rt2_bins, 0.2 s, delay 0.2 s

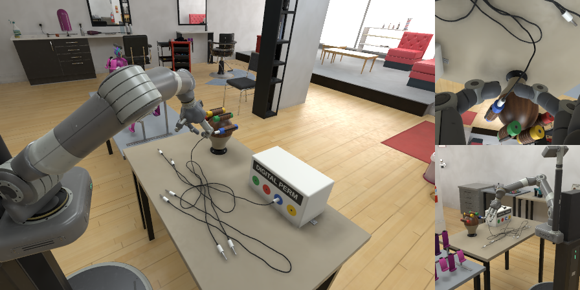R 621 270 208, 32 16 -93, -53 85 -3, 18, tips 0 -22 158, 30 123 158, 0 20 160, -30 119 162. Camera 346 -621 724, 32 79 -52, 93 -36 3

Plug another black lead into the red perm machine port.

0 110 112 119 111 119 165 225 128 128 128 128 128 128 128 128 128 128 127 129
